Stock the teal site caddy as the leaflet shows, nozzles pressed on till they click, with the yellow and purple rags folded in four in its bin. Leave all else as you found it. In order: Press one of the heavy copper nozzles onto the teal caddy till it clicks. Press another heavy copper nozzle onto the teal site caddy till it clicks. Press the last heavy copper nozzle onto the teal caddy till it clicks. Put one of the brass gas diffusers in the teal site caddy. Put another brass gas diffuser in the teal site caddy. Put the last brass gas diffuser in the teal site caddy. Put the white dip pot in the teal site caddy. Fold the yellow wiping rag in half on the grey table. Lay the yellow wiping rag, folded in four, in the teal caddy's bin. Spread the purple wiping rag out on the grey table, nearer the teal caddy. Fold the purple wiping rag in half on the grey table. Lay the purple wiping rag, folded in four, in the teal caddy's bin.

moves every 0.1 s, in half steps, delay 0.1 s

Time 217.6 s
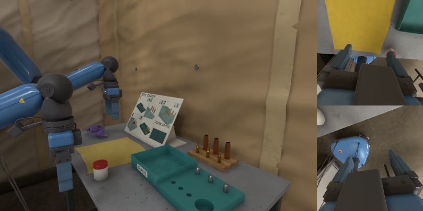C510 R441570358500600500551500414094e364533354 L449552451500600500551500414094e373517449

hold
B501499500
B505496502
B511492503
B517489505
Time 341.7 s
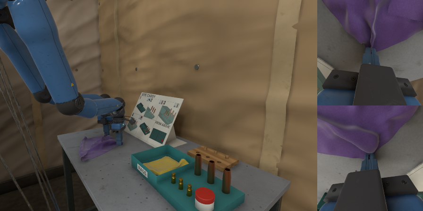C510 R447602488500600501514499599003e421529415 L419602526501600500401501513003e356529479

hold
R500490497 L500488500
R502462499 L500460500
R502430503 L501430502
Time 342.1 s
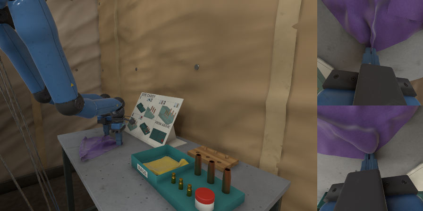C510 R448600488500600500514500599003e420530414 L419600526500600500401500513003e355529478

R503414498 L502414499
R509408495502500499500 L506410501502500499500
R518410496 L511412504503500498500
R528414496502500496500 L517416509503500498500
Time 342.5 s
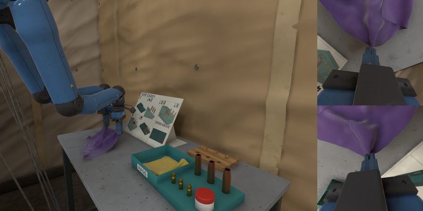C510 R449581488501600501514498599003e420530413 L420581526502600501401501513003e356529479

R533414497502500496500 L523416513503500498500
R533416497503500495500 L523416513502500496500
R532416495505502493500 L521416511503500495500
R529416498513502490500 L520418510507500492500
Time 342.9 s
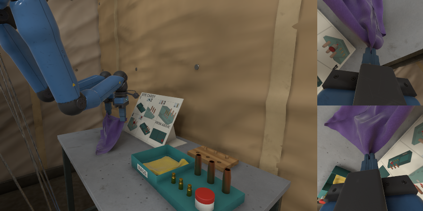C510 R457560487505600505514494599003e423529416 L426560529505600504401505514003e361526482

R526418500522500486500 L520418510510500487500
R525418503525500483500 L519418511514500482500
R525416506525500483500 L520414515517500476500
R524414512523502484500 L519414518517500476500
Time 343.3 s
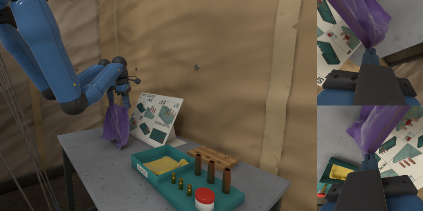C510 R462543488515597520513478597003e424529415 L430543531517598512402515515003e363525484

R522416516522502486500 L519418518517500479500
R518430514517500486500 L515432516515500483500
R513450507513500490500 L511448511510500487500
R508474504508502494500 L505472506505500493500
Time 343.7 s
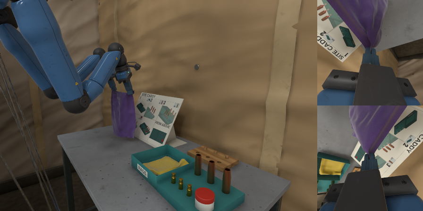C510 R466526491525590536510461591003e425528418 L434526534532592523406529517003e366524485

hold
R502500499499500498500
hold
hold
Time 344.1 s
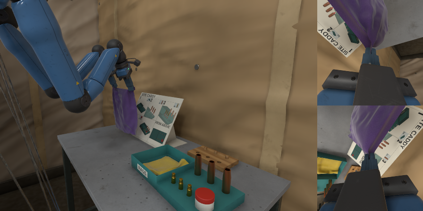C510 R467524491527589537510460591003e425527418 L434524534533591524406529518003e366523486

hold
hold
hold
hold
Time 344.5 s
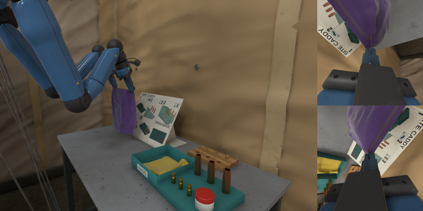C510 R467524491527589537510460591003e425527418 L434524535533591524406529518003e366523486

R493526495492500503500 L493526498497500505500
R487554490485500507500 L487554493493500511500
R482574484479502509500 L480574488490500516500
R477582480477502510500 L474584483488500520500
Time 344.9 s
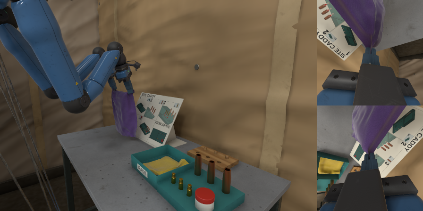C510 R465532490524592530511467594003e424528416 L433532533528594520405525517003e364525484

R467584475477500510500 L466584479486500521500
R461580470479498512500 L458578472488500520500
R456572463482500509500 L451572467493500513500
R450566458485500507500 L448568462
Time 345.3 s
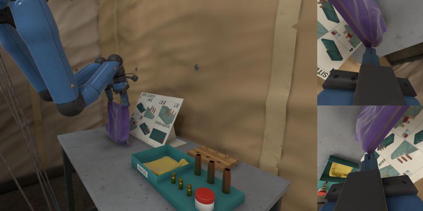C510 R458549484516597515513482598003e420531410 L425549528515598511402513515003e357529479

R445564456 L444564460
R443562456 L442562459
R441556454497500502500 L440556456498500501500
R439550451495500504500 L437550455498500504500
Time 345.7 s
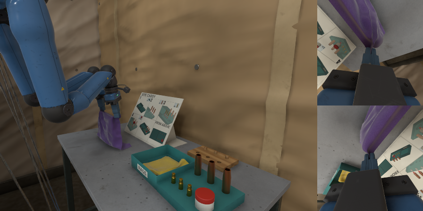C510 R444564474514598511514488598003e413534397 L412564518514599510402512515003e342533468

R437544448497500505500 L433544453497500505500
R432538446495500507500 L431538450497500505500
R431534445493500508500 L429534449496500508500
R434532448494500505500 L432530449496500508500
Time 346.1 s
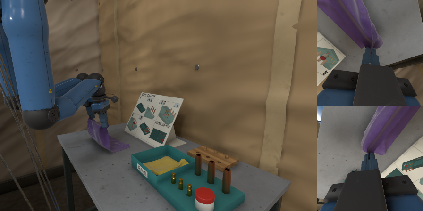C510 R430572463510599508514491599003e410534383 L397572507510599507401509515003e328534458

R445526456495500504500 L442524459497500505500
R461520467495500504500 L458520472498500504500
R480512480 L478512484
L492506496500500503500
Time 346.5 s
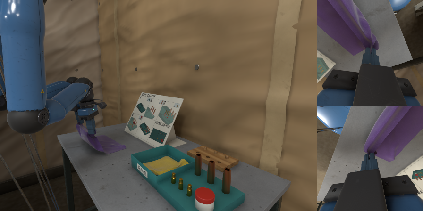C510 R421575457508600506514493599003e409533375 L388575500508600505401507514003e320533452

hold
L498502501
hold
hold
